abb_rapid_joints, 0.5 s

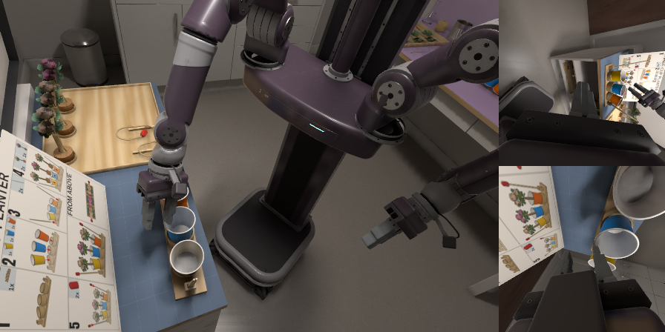R joints -11 29 55 66 54 8 60, 545 -71 152, 39 19 -90, -91 23 -35, 41. L joints 78 33 36 126 91 44 50, 246 327 180, 64 -31 -70, 45 -59 67, 0. Torso joints 766. Base. Camera 729 242 762, -58 -34 -75, -64 76 15
T_ROB_R: MoveAbsJ [-10.6,28.8,55.4,65.9,53.7,8.2,60.2], vmax, fine, tool0;
T_ROB_R: g_MoveTo 40.6;
T_ROB_L: MoveAbsJ [78.2,32.9,35.7,126.2,90.9,43.6,49.5], vmax, fine, tool0;
T_ROB_L: g_MoveTo 0.0;
Set_torso [766.5];
Set_base [0.0,0.0,0.0];

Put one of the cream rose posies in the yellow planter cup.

T_ROB_R: MoveAbsJ [-0.7,27.9,53.2,78.3,35.1,-11.4,47.3], vmax, fine, tool0;
T_ROB_R: g_MoveTo 45.9;
